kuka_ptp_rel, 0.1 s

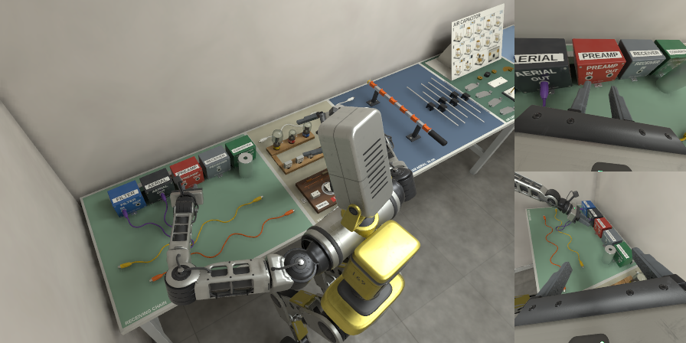R joints 55 42 -12 140 -102 90 2, 375 -110 303, 59 66 -47, 81 -47 35, 110. L joints 97 63 -114 97 -93 15 5, 589 255 87, 71 -44 -55, -53 -85 0, 34. Torso joints 328. Base. Camera -154 532 1156, 47 -39 -79, -63 -78 1

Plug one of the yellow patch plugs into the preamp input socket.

R: PTP_REL {A1 -0.05, A2 0.01, A3 0.03, A4 0.00, A5 0.01, A6 -0.02, A7 -0.03}
L: PTP_REL {A1 -1.73, A2 -0.25, A3 2.33, A4 0.96, A5 4.69, A6 1.62, A7 -6.85}
